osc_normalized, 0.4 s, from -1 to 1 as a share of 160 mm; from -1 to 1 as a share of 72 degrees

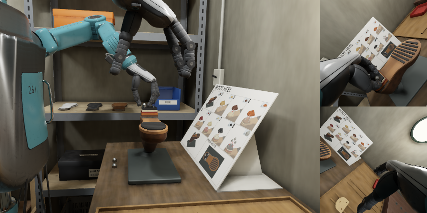R 388 -310 318, 0 0 -100, 100 0 0, 96, tips 15 -12 123, 21 106 124, 4 106 125. L 452 102 204, 1 1 -100, -96 27 0, 20, tips 15 -29 124, 24 -64 125, 6 -64 125. Base. Camera 308 -702 314, 24 96 -15, 97 -24 2

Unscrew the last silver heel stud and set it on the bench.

[0.000, 0.000, 0.000, 0.000, 0.000, 0.000, -1.00, 0.000, 0.000, 0.000, 0.000, 0.000, 0.000, 0.000, 0.000, 0.000, -0.007, -0.005, -0.004, -0.001, 0.004, -0.455, 0.59, -0.001, -0.006, -0.001, 0.000, 0.000, 0.000, 0.000, 0.000, 0.000, 0.000, 0.000, 0.000]
